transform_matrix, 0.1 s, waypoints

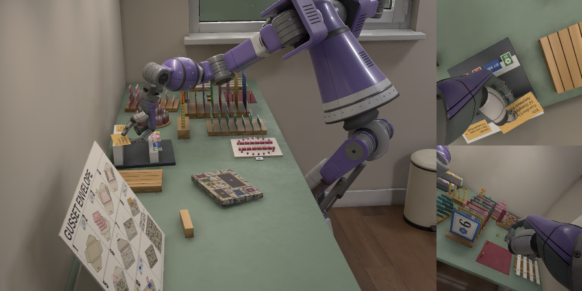R 394 -279 282, 2 14 -99, 81 58 10, 0, tips 33 78 94, 29 110 121, 5 40 64, -10 38 59. L 429 595 88, 49 68 -55, 32 44 84, 16, tips 15 -31 124, 24 -63 125, 6 -62 125, -10 -40 66. Base. Camera -805 1774 730, 55 -75 -37, -81 -59 -1
right matrix: -0.590 0.807 0.023 0.394 0.801 0.581 0.142 -0.279 0.102 0.103 -0.990 0.282; gripper: 0.000; thumb: 0.033 0.078 0.094; index: 0.029 0.110 0.121; middle: 0.005 0.040 0.064; ring: -0.010 0.038 0.059
left matrix: -0.808 0.319 0.495 0.429 0.589 0.443 0.676 0.595 -0.003 0.838 -0.546 0.088; gripper: 0.016; thumb: 0.015 -0.031 0.124; index: 0.024 -0.063 0.125; middle: 0.006 -0.062 0.125; ring: -0.010 -0.040 0.066
base: 0.000 0.000 0.000

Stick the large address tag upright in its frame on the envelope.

right matrix: -0.589 0.808 0.022 0.394 0.802 0.580 0.140 -0.279 0.101 0.100 -0.990 0.283; thumb: 0.033 0.078 0.095; index: 0.029 0.111 0.121; ring: -0.010 0.037 0.059
left matrix: -0.803 0.328 0.498 0.429 0.597 0.443 0.669 0.595 -0.001 0.834 -0.551 0.091; ring: -0.010 -0.040 0.065
base: -0.001 0.000 0.000
